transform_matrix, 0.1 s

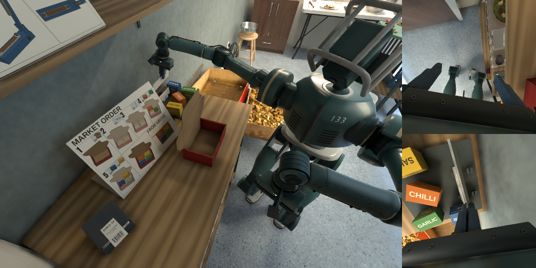R 254 -787 155, 5 -18 -98, 41 -89 19, 2. L 477 54 168, 0 0 -100, 0 -100 0, 110. Base. Camera 793 79 752, -47 -48 -74, -71 70 -1
right matrix: 0.912 0.406 0.053 0.254 0.409 -0.894 -0.183 -0.787 -0.027 0.188 -0.982 0.155; gripper: 0.002
left matrix: 1.000 0.000 0.000 0.477 0.000 -1.000 0.000 0.054 0.000 0.000 -1.000 0.168; gripper: 0.110
base: 0.000 0.000 0.000

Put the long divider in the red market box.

right matrix: 0.914 0.402 0.056 0.242 0.406 -0.899 -0.167 -0.765 -0.017 0.175 -0.984 0.172; gripper: 0.003
left matrix: 1.000 0.000 0.000 0.478 0.000 -1.000 0.000 0.054 0.000 0.000 -1.000 0.168
